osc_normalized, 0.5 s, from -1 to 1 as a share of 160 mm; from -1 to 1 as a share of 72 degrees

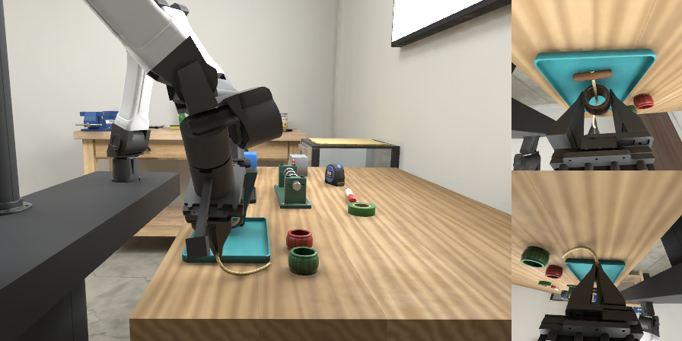R 356 -115 38, 4 56 -83, -100 5 -1, 3. L 352 78 29, 10 -52 -85, 99 15 2, 45. Camera 440 -658 242, -6 99 -16, 100 6 1

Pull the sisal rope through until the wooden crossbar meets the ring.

[-0.004, -0.123, -0.051, 0.003, -0.002, 0.001, 1.00, 0.001, -0.005, -0.045, -0.006, -0.005, -0.001, -0.09]
